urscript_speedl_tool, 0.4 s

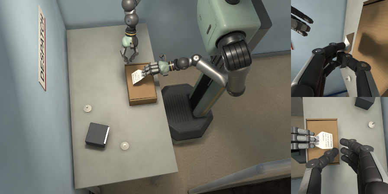R -12 1251 814, -4 86 -50, -98 -14 -16, 4, tips 0 -11 145, 23 10 147, 0 10 147, -23 10 146. L 91 1340 784, -96 26 -14, 26 97 5, 0, tips 0 5 143, 23 4 143, 0 -7 148, -23 3 144. Base. Camera 2304, 6 91 42, 100 -7 0

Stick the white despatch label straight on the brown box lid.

speedl(in_tool([0.000, 0.000, 0.000, 0.00, 0.00, 0.00]), a=5) # right
rq_move(248) # right
set_thumb([0.000, 0.000, 0.000]) # right
set_index([0.000, 0.000, 0.000]) # right
set_middle([0.000, 0.000, 0.000]) # right
set_ring([0.000, 0.000, 0.000]) # right
speedl(in_tool([-0.004, 0.002, -0.001, 0.00, 0.00, 0.00]), a=5) # left
rq_move(255) # left
set_thumb([0.000, 0.002, 0.003]) # left
set_index([0.000, 0.000, 0.000]) # left
set_middle([0.000, 0.003, -0.003]) # left
set_ring([0.000, 0.000, 0.000]) # left
set_base([0.000, 0.000, 0.000])
